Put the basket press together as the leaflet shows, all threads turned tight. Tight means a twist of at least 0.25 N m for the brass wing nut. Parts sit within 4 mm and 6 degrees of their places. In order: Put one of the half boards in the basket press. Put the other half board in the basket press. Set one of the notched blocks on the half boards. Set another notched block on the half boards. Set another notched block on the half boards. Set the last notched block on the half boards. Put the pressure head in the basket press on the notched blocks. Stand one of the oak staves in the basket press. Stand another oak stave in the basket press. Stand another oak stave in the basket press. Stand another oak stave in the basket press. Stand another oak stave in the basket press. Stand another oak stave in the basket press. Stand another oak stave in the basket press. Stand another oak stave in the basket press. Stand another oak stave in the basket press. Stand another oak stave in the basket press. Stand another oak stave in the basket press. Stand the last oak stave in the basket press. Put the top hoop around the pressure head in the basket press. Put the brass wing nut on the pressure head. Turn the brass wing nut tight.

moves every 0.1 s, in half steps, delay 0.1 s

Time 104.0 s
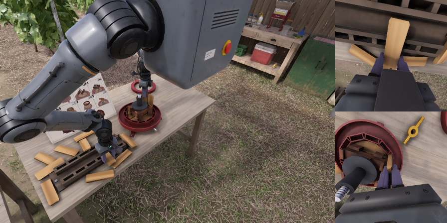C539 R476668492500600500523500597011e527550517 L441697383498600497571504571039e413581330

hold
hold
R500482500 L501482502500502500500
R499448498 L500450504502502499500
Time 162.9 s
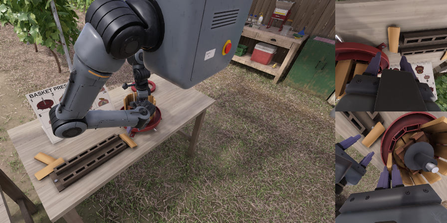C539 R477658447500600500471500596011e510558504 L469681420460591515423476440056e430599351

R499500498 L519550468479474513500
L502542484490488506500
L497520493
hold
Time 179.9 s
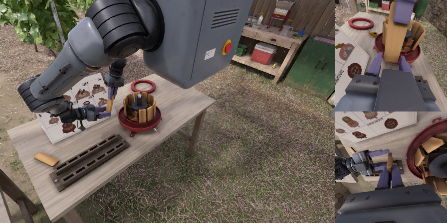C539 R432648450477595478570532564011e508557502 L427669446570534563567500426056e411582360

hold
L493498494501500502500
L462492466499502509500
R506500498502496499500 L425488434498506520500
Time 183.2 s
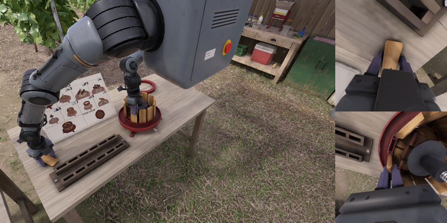C539 R466668446500600500523500597011e504561496 L361706381501600501464501407045e409579365

L502500499500500500490
L500500500500500500490
L500500500500500500490
hold
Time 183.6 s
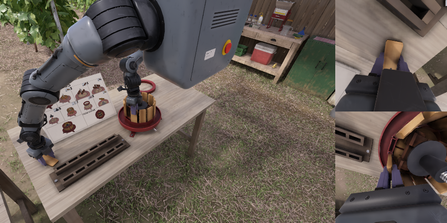C539 R466668446500600500523500597011e504561496 L361706382500600500464501407039e409579365

hold
R500502500500500500513
hold
hold
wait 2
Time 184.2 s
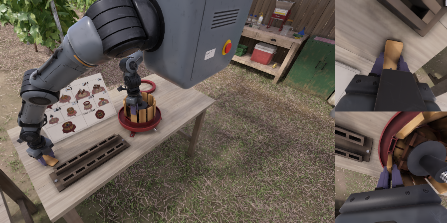C539 R466668446501600500523500597012e504561496 L362706382500600500464501407039e409579365

hold
R500494500 L499496498
R499462498 L502468499
R492428497496502502500 L509438505504504498500e442426435
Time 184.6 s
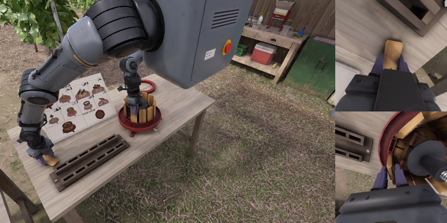C539 R466667446501600500523500597024e504561496 L362706381501600500464500407039e409578364

R466410486483510507500 L533432523516520496500
R448406474468516511510 L570446542527538491500
R440404466458520513500 L594460554535548490500
R437408468458520513500 L600462558540550492500
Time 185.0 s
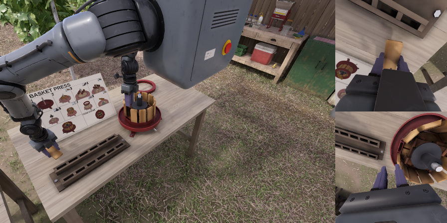C539 R458647441494598483531518594024e507553503 L372693388505599514446514417039e398563348

R457442481473514509500 L603460559544550497500
R486482493 L602460557546550500500
L602462557547550504500
L602460557548548506500
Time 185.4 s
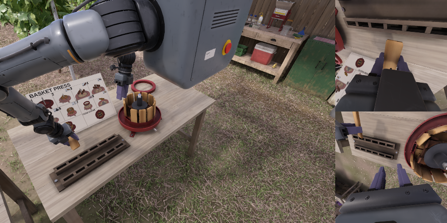C539 R451637438487594469537534586034e512552508 L394684401517590540421536451039e397557336

L602458557550544510500e507504480
L601460555551542513500e506510489
Re498494501 L601458555553538517500e508520494
L599456556553536519500
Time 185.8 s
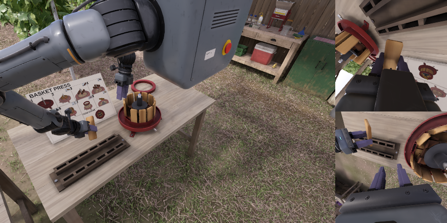C539 R451637438487594469537534587034e512552508 L416675414527572564408538495039e399557331

L599456554554534521500
L598458552555530522500
L600456551556526524500
L592458548552522526500
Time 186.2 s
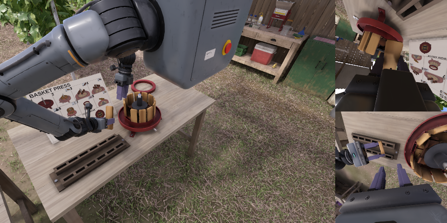C539 R451637438487594469537534587034e511551508 L438665426534547581406516530039e402564332

L556474531533512517500
hold
hold
hold
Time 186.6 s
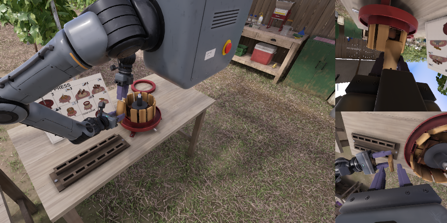C539 R451637438487594469537534587034e511551508 L448660432536534587408500539039e405571336

R501516493
R501530487
R500534485501498502500
R497530488
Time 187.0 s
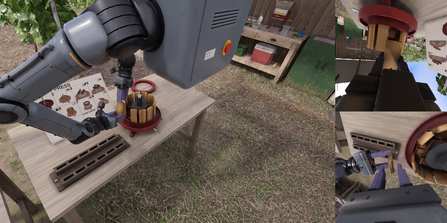C539 R451642436487594469536534587034e511553507 L448660431536534587408500539039e405571336

R496528491
R496524491500500500466
R496514495
R499504498
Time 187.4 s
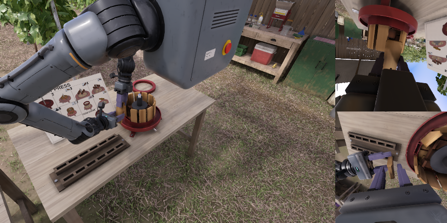C539 R450647434486594469536534587034e510557504 L448660431536534587408500539039e405571336

hold
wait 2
R500500500 L500500500500500500523
hold
hold
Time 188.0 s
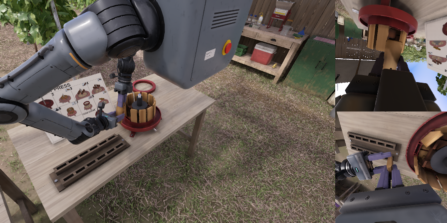C539 R450647434486594469536534587011e509557504 L448660431537534587408500539039e405571336

hold
hold
hold
L496498495497500499500
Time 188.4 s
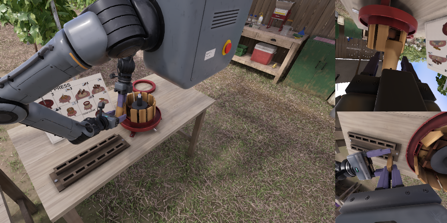C539 R450648434486594469536534587011e510557504 L448660431537534587408500539062e405571336

L477486466490496496500
R499500503501502497500 L454476441479492491500e486444436
R497496519510512492500 L436482451456484484500
R497496540519526483500 L428490478433472476500
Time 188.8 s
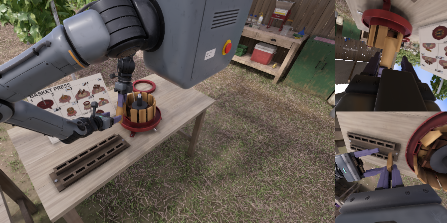C539 R450648435487595470538532587011e509557504 L441657423534543583406510534062e403565328

R491504551530538479500 L424492495425462475500
R488516544536542476500 L424494491423456478500
R500532537529532481500 L423494487426452483500
R513542536518520490500 L423492487429446491500
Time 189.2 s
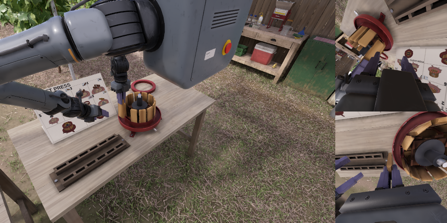C539 R448650444497600494563507577011e501554497 L425656420524578558407535492062e398550325

R527542539509510496500 L424490491431442496500
R529532533 L424490489434438502500e477474594
R517516519 L419486488437436509500e482478612
R507504506 L426486488443440515500e490484610
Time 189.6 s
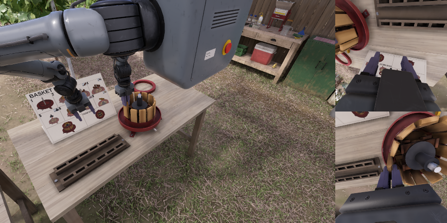C539 R453658452500600500569500573011e502557496 L408653417508598520424519437062e393544339

L454490493465462510500
L487496499486486504500
L502502499496498502500
R500500500
